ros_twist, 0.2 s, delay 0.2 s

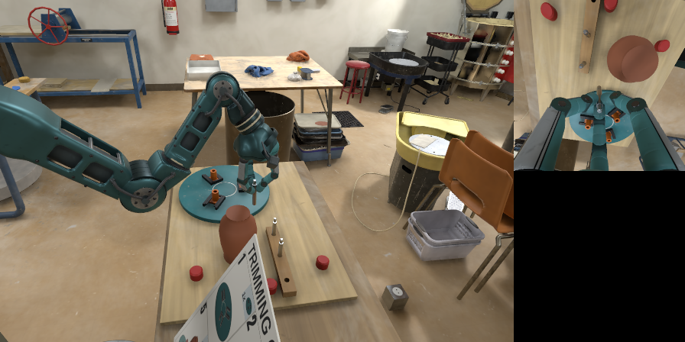R 527 -150 169, 0 0 -100, -67 74 0, 5, tips 0 -11 152, 10 6 152, -9 5 152. Base. Camera 147 -601 608, 54 63 -56, 77 -63 3

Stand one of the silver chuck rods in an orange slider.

twist: {linear: {x: -0.025, y: 0.242, z: -0.010}, angular: {x: 0.00, y: 0.00, z: 0.50}}
gripper: {position: 0.000}
thumb: {thumb_x: 0.000, thumb_y: 0.000, thumb_z: 0.000}
index: {index_x: 0.000, index_y: 0.000, index_z: 0.000}
middle: {middle_x: 0.000, middle_y: 0.000, middle_z: 0.000}
cmd_vel: {linear: {x: 0.000, y: 0.000}, angular: {z: 0.00}}
